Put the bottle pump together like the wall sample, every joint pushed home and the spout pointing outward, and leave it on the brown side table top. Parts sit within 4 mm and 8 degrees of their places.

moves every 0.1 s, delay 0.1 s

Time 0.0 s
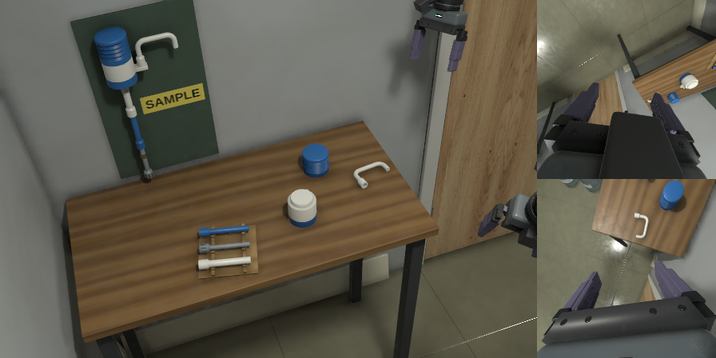C543 R583721576480593468429509570094e667647617 L596733446484592537409472530094e682671442

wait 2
R501500498 B501499498
R501500496500499500500 B503499496
R501500495 B504499495
R501500494500499500500 B505498494
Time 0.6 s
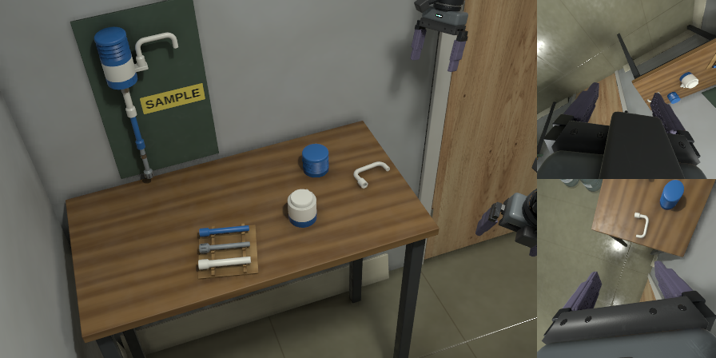C543 R583721576480593468429509570094e667647617 L594733447484592537409472531094e681671442

R502500493500498500500 B506497492
R502499492500497500500 B507497490
R503500489 B508496488
R504500488500498500500 B509496487
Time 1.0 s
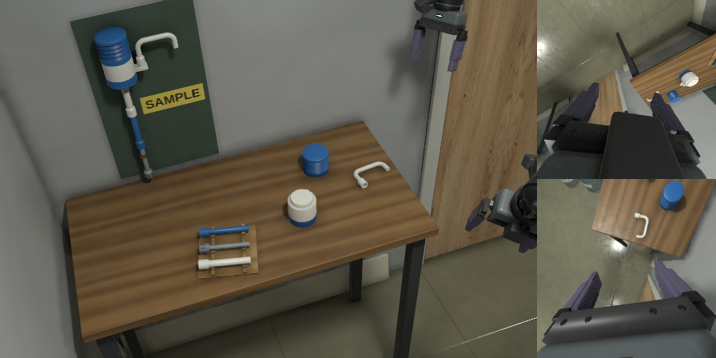C543 R584721576481593468429509570094e667648618 L590733450485592537410472533094e677671442

R503500488500497500500 B510495486
R503500486500496500500 B511495484
R504500485500496500500 B512495483
R505500485500497500500 B513495482
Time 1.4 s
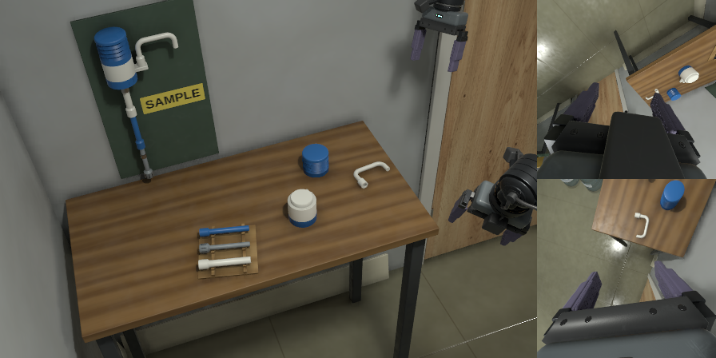C543 R584721576480593468429509570094e667648619 L583733456487592538412472537094e670671444

R505500483500497500500e500506495 B513494481
R504500483500496500500e499506494 B513493481
R505500483500496500500 B514493480
R505500482500496500500 B515493479
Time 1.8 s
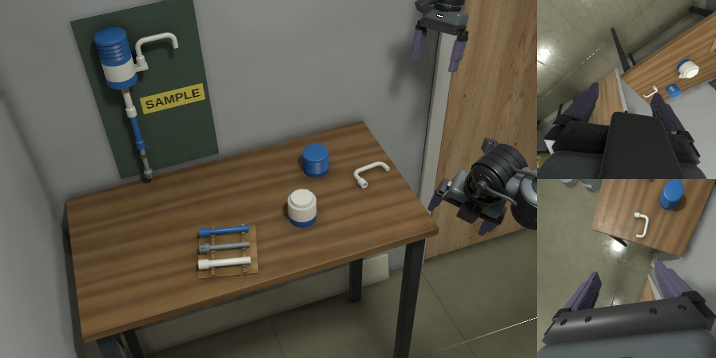C543 R584721576480593468429509570094e667650620 L574733464489592539414472542094e660671447

R505500481500496500500 B515493479
R506500481500495500500 B515493479
R506500481499495500500 B515493479
R506500481499496500500 B515493478
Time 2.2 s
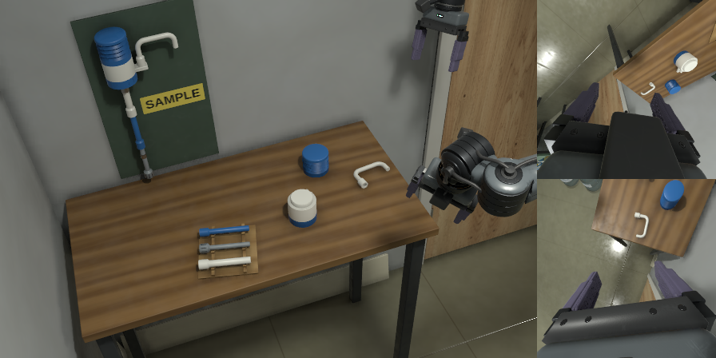C543 R584721576480593468429509570094e667652621 L565733473492592539417472548094e650671450

R506500482500496500500e498506494 B515494478
R506500482500496500500e498506494 B515494479
R504500481500496500500e497505495 B515493480
R505500483500496500500e497504495 B514493480
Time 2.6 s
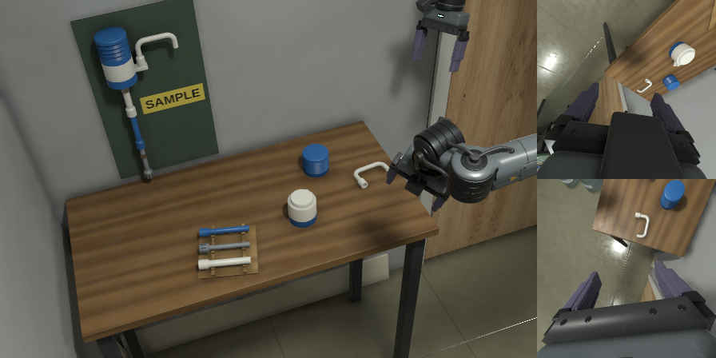C543 R584721576480593468429509570094e668654622 L556733482494592540420472553094e640671455

R505500484500496500500 B513494481
R506500483500496500500 B513494481
R504500484500496500500 B513494482
R503500486500497500500 B512495483
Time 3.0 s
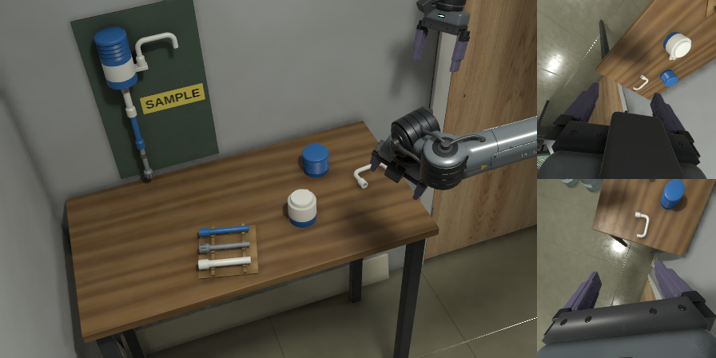C543 R585721576480593468429509570094e668655623 L549733492497592540423472558094e630671459

R504500487500497500500 B511495485
R505500487500497499500 B510495486
R503500489500498500500 B509496487
R503500490500498500500 B508497488
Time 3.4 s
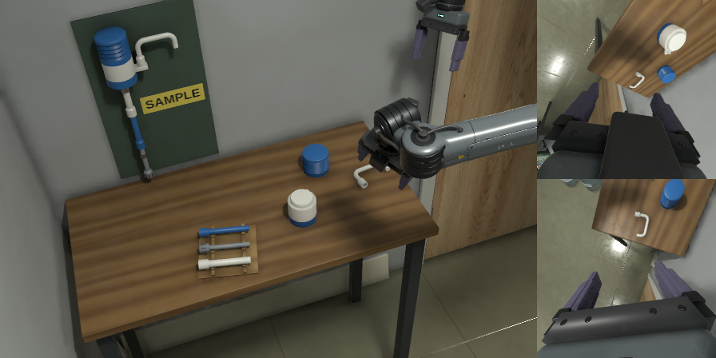C543 R584721576480593468429509570094e667657624 L544733500499592540426472561094e623671463

R504501490500498500500 B507497490
R501500493500498500500 B506497492
R502500495 B505498494
R501500496500499500500 B503498495
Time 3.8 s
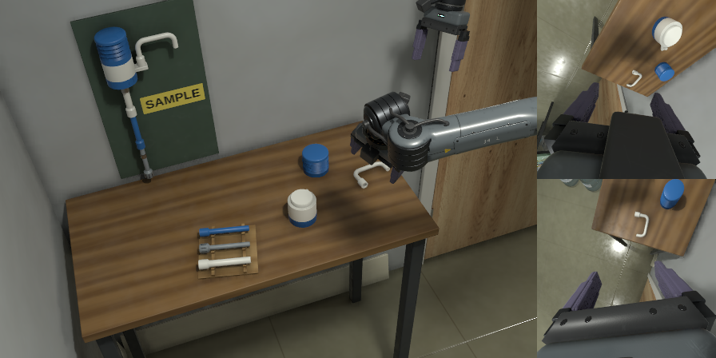C543 R584721576480593468429509570094e667657624 L541733505500592540428472563094e619671466

R501500496e500503496 B502499496
hold
hold
hold
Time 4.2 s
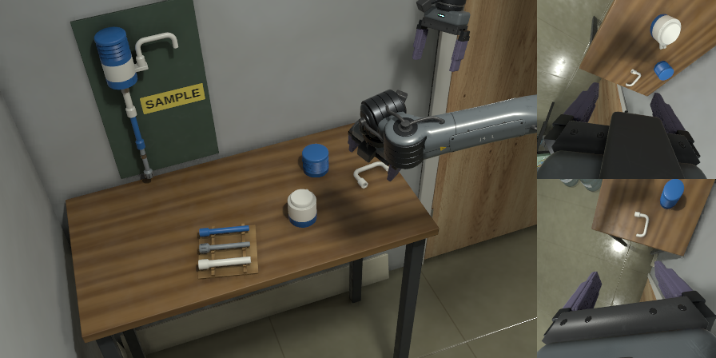C543 R585721576480593468429509570094e668658623 L540733506500592540428472564094e617671467

hold
R500500500
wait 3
R500503500e500503500 L500503500e500503500
R500508500e500508500 L500508500e500508500
R500514500e500514500 L500514500e500514500
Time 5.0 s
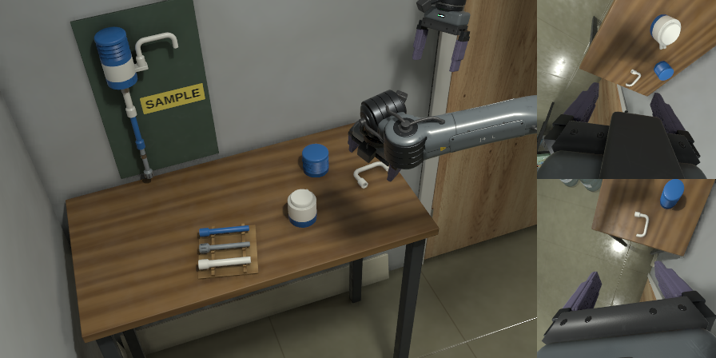C543 R585722576480593468429509570094e668659623 L540734506500592540428472564094e617672467

R500519500e500518500 L500519500e500518500
R500523500e501520499 L500523500e500521498
R500525500e501521499 L500525500e500521496
R501523500e501521499 L500522500e500521498
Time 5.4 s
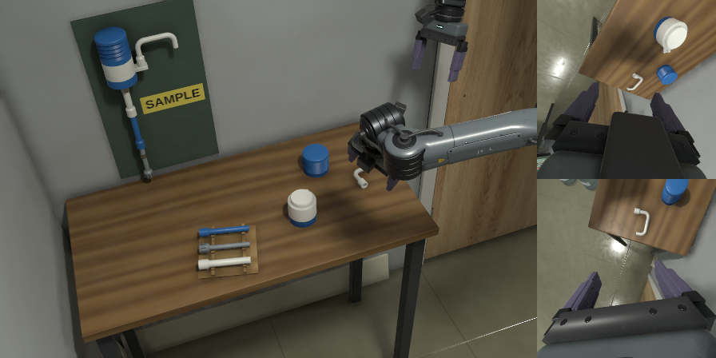C543 R585730576480593468429509570094e668666623 L540742506500592540428472564094e617679466

R500521500e501521499 L500521500e501521499
R500519500e500520500 L500520500e501520501
R500519500e500519501 L500520500e500520500
R500520500e500520500 L500520501e500520499
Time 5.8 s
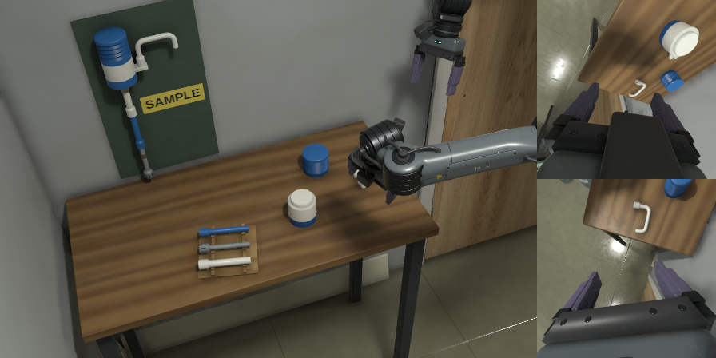C543 R585740576480593468429509570094e668675623 L540752506500592540429472564094e617688466

R500520500e500520500 L500519500e500520500
R500520500e500520500 L500520499e500520500
R500519500e500520500 L500519500e500520501
R500520500e500520500 L500519500e500520500
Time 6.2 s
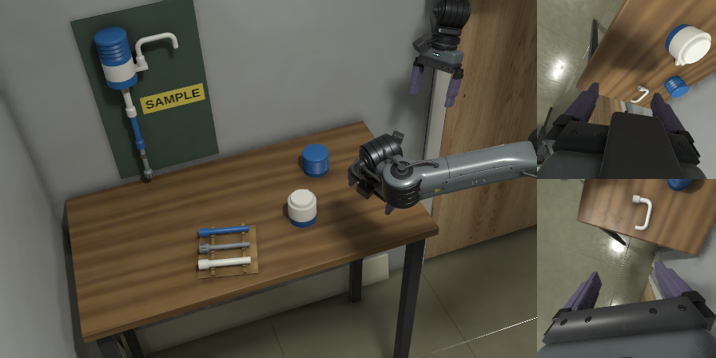C543 R585749576480593468429509570094e668684623 L540761506500592540428472564094e617697465

R500520500e500520500 L500520500e500520500
R500520500e500520500 L500521500e500520500
R500519500e500520500 L500520500e500520500
R500520500e500520500 L500520500e500520500
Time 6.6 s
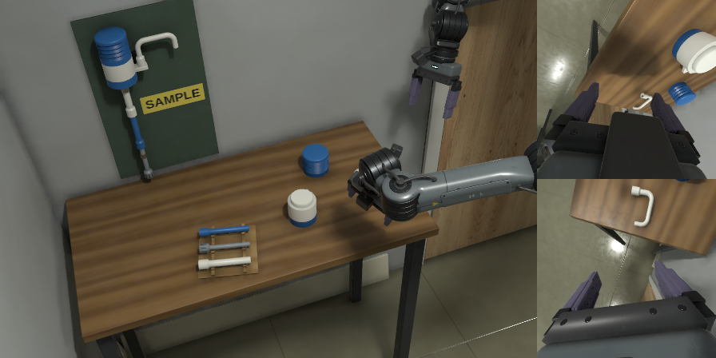C543 R585757576480593468429509570094e668693623 L540769506500592540428472564094e617706465

R500520500e500520500 L500519500e500520500
R500520500e500520500 L500519500e500520501
R500520500e500520500 L500520500e500520501
R500518500e499520501 L500518500e500520502
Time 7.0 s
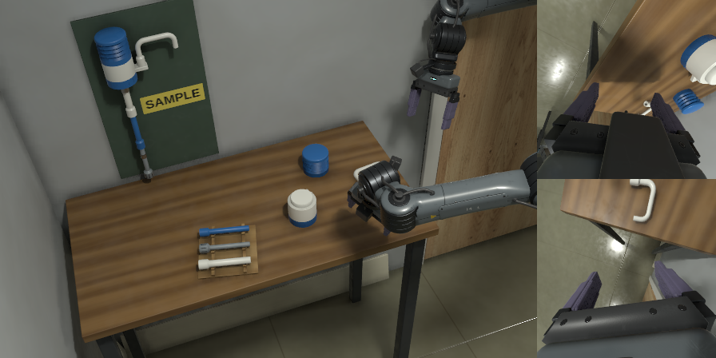C543 R585766576480593468429509570094e668702623 L540778506500592540428472564094e617715466

R500513500e498519502 L500513500e499519506
R500507500e499512502 L499507501e499512505
L499503501
hold
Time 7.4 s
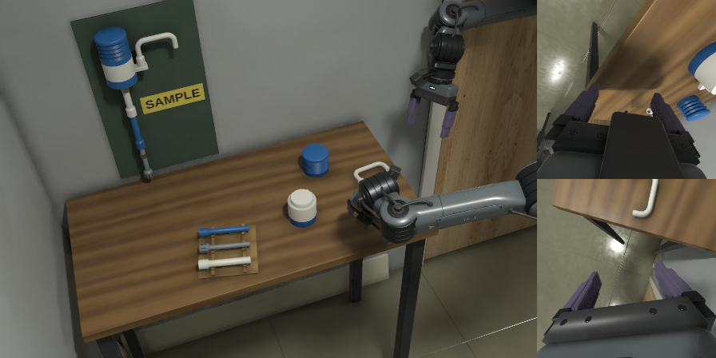C543 R585772576480593468429509570094e668709624 L540784506500592540428472564094e617722467

hold
R500501500
L501501500
R497501499499502500460 L499500503500501501500
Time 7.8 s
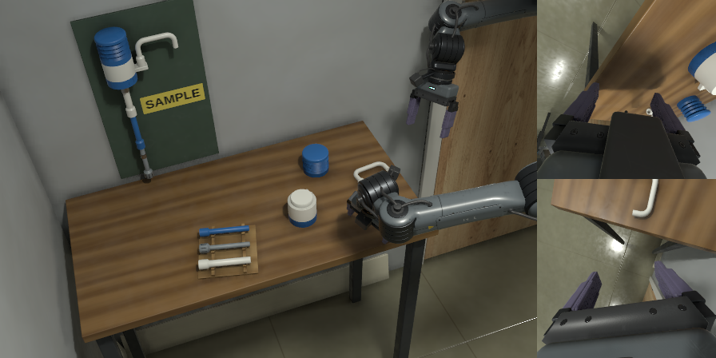C543 R585772576480593468429509570094e668709623 L540784506500592540428472564094e617722467

R490501496498507499460e492500503 L494497511500503505500
R481500494496514498460e486501503 L489493519499505510500
R472498493494523496500 L486489528499508515500
R469497491491529495500 L484486531499511519500
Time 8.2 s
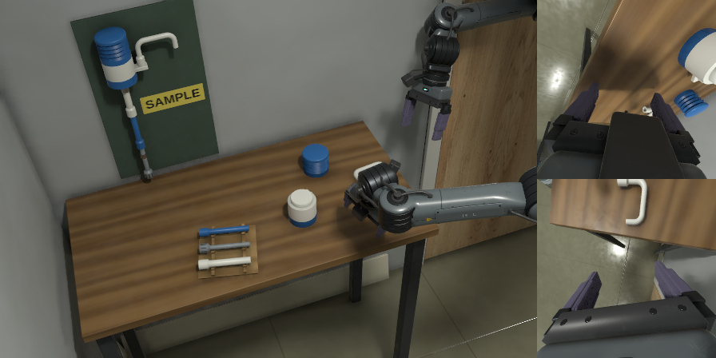C543 R579772574477592468441514580090e664710624 L537782512493592539436466568094e618723465

R471496491490531495460 L485485528498512521500
R474495492490532495468e492514479 L487486525497513521500
R477496494489532494500e494513477 L489488523496513520500
R480497494488532493500e495511478 L489489520495513519500
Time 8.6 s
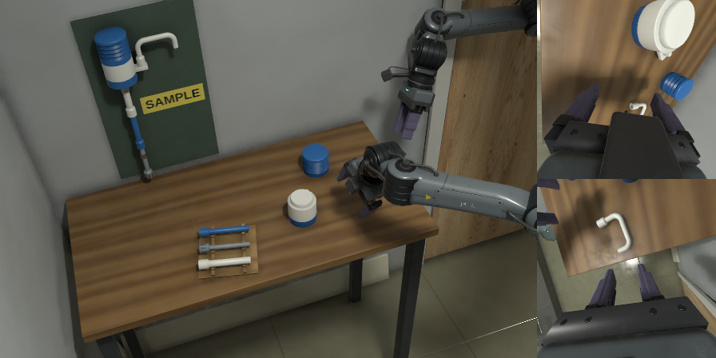C543 R567770570469589466486531594036e659715616 L530776524473588538462454580094e617724455

R481497495488532492500e495510479 L490489518495513519500
R483498495488531492500e495510479 L491490517495513518500
R485498495488531492500e495510478 L492491515494513516500
R486498495488531491500e495509477 L492491514494513514500
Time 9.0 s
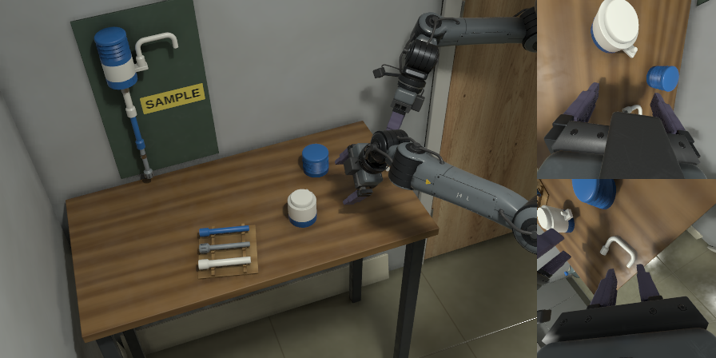C543 R559769568464587466534546582036e656720607 L526772532457582538492455589094e610721445

R486499496488531490500e493508477 L493491514494513513500
R487500497489531490500e493507476 L493493514493513513500
R489501496489531490500e492507476 L494493514494514512500
R490501496489531489500e491506475 L494493513494514510500
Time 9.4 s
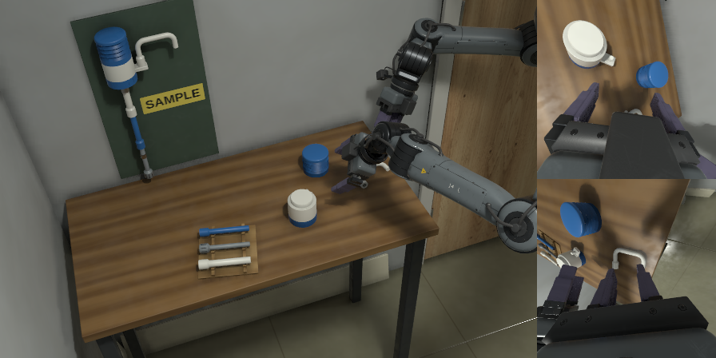C543 R553769566461587469573549547036e653724596 L523768538449577539518465592094e602717442

R490501497490531489500e490505474 L494494512494514509500
R489501497491531489500e490504472 L494494513495514508500
R491503497491531489500e490503471 L496495513495515507500
R491504496491531489500 L496496513495516507500
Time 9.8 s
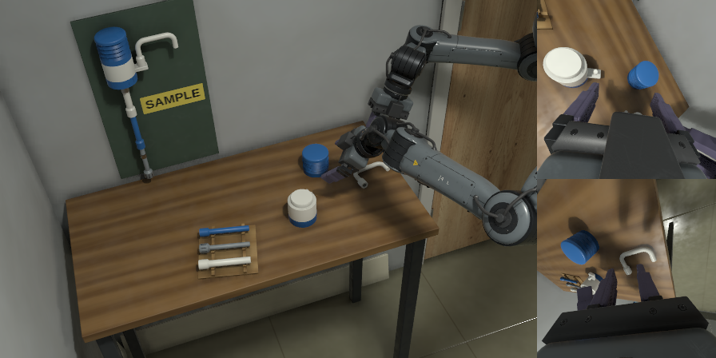C543 R548770565463589473592539499036e649726585 L520766544448574544542477588094e595714443

R491504497492532489500 L495496513496516507500
R492505497493532489500 L495496514497515506500
R493507497493532489500 L496497514497515506500
R493509497494532489500 L496499515497516506500
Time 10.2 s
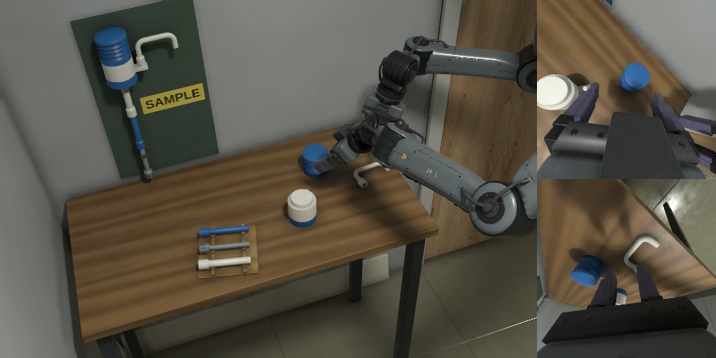C543 R545771563466592479587523457036e646726573 L518764549451572550561487578094e589710445

R493511497495532490500 L494502516497516506500
R494514497496531491500 L494505516498515505500
R496516499497526493500 L495508514499513504500
R498516499498520495500 L496509511499510503500
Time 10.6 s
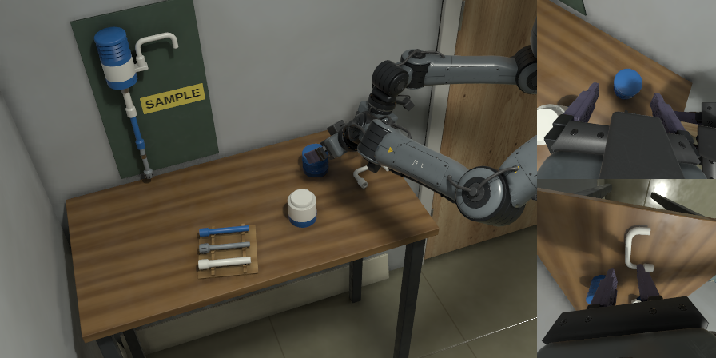C543 R542777562473595487555504416036e644726572 L516765556459570559580497560094e584706449

R500512499498513497500 L497509506499506502500
R500507500499507499500 L499506503500503502500
L500503501500501501500
hold
